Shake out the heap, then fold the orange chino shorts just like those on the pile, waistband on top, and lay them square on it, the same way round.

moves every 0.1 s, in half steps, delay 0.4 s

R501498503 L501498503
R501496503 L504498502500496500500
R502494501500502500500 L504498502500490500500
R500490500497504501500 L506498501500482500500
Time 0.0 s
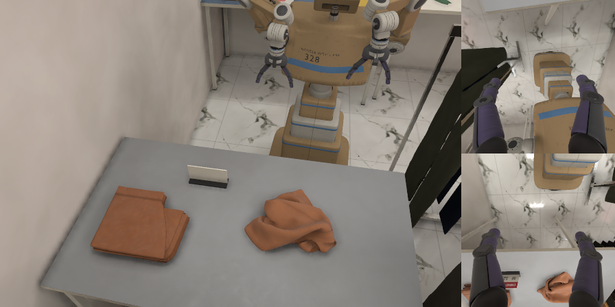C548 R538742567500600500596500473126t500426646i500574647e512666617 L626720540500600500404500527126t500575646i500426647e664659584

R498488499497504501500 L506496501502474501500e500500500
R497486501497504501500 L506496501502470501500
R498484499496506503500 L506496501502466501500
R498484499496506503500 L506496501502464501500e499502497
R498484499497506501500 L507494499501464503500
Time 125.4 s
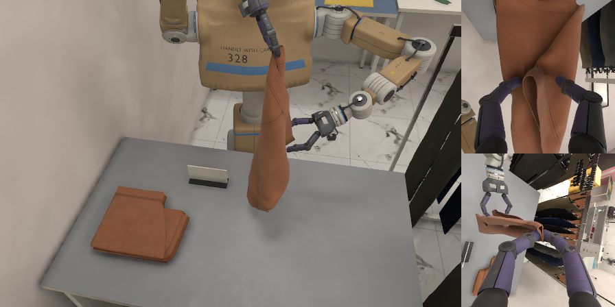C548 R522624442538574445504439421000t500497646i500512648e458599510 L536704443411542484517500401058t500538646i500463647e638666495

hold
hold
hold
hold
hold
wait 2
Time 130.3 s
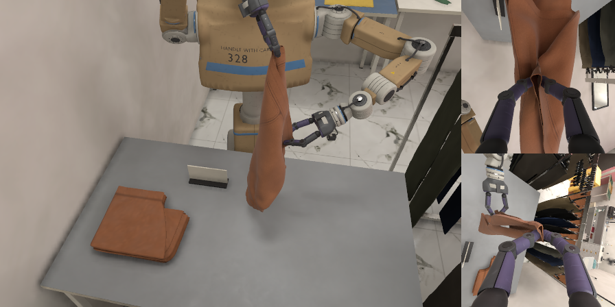C548 R522624442538574445504439421000t500497646i500512648e458599510 L536704443411542484517500401000t500508647i500491648e638666495

L495496504
L496496507
hold
L497498505
hold
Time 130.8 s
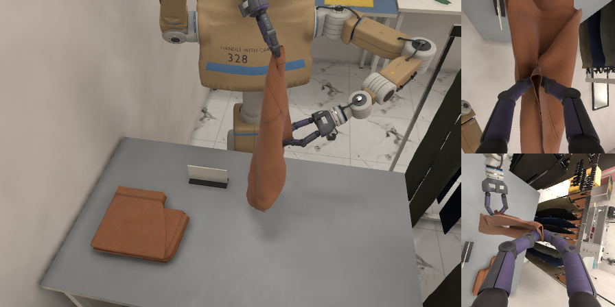C548 R522624442538574445504439421000t500497646i500512648e458599510 L536704444411542484517500401000t500508647i500491648e638666495

L497498505
hold
hold
hold
hold
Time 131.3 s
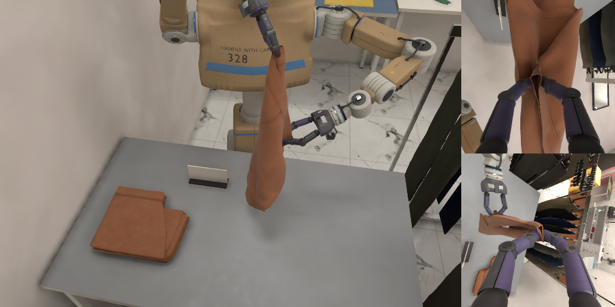C548 R522624442538574445504439421000t500497646i500512648e458599510 L536704444411542484517500401000t500508647i500491648e639666496

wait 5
R495498502498494504500 L503494504499500497500
R493500501495490509500 L508490502498500495500
R492500498491486513500 L516484499496500491500
R492502498488482519500 L521480499494500490500
R491504495487478520500 L525478499493500487500
R491504495488476523500e507500508 L528478499493500487500
R489504494488476523500 L529476497493500487500
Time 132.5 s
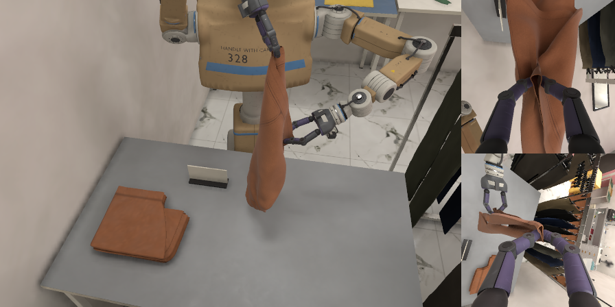C548 R522625442538575445508439421000t500497646i500512648e458599510 L537703445411543484517499402000t500508647i500491648e639665496

R490504497485476524500 L528478499493500487500
R490504497486476522500 L526476498493500487500
R490504497488476523500 L527476496493500487500
R490506497488476523500 L526476493494500486500
R492506498488476523500 L528476494494500486500e500470504
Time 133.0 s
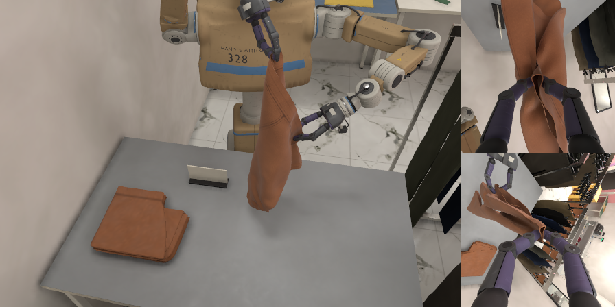C548 R521626440534576444534435432000t500497646i500512648e459599512 L544699444416551481517492402000t500508647i500491648e641660499

R490506497490476524500 L527476496493500487500e499470506
R489504499490476524500 L526476498491500486500
R491504500488476523500 L525476495491500486500
R491508500488476523500 L525474495494500486500
R494508499490476524500 L525474495494500486500
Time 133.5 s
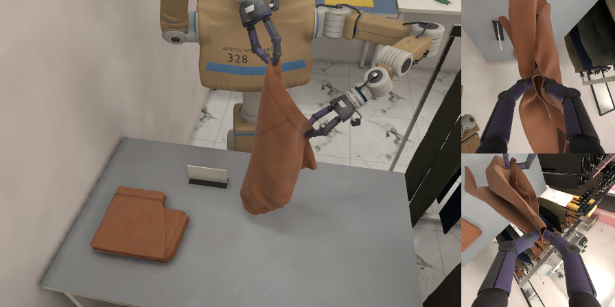C548 R519628438531576443560438450000t500497646i500511648e459598513 L552694442423559478516484402000t500508647i500491648e642654501

R494506499492476525500 L525474495493500487500
R496506500492474525500 L525474495493500487500
R493506501490474524500 L523474494493500487500
R493508501490474524500 L522474493491500486500
R491508500492474525500 L522474491491500486500
